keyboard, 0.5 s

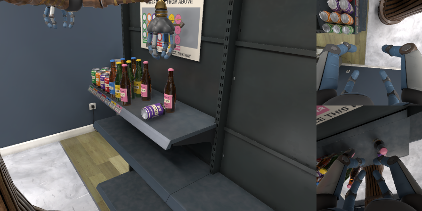R 13 213 1184, 0 100 0, -45 0 -89, 40, tips 0 -30 179, 30 0 179, 0 30 179, -30 0 179. L -613 99 1544, 0 100 0, -7 0 -100, 107, tips 0 63 179, 63 0 179, 0 -63 179, -63 0 179. Base. Camera 502, 0 38 92, 100 -1 0

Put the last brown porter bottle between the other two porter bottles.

R> d46 f21 s38 e2 x1
